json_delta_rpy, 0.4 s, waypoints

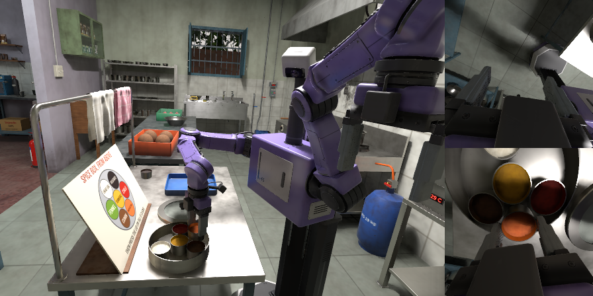R 421 -10 75, 0 0 -100, 18 -98 0, 61. L 340 479 453, 0 0 -100, 0 -100 0, 94. Base. Camera 684 663 573, -43 -86 -28, -90 44 6

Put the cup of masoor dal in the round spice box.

{"right": {"position": {"x": 0.0, "y": 0.0, "z": -12.5}, "rotation": {"roll": 0.2, "pitch": -0.2, "yaw": 0.0}, "grip": 0.62}, "left": {"position": {"x": -0.1, "y": -0.2, "z": 0.1}}, "base": {"forward": 0.0, "left": 0.1, "turn_left": 0.0}}
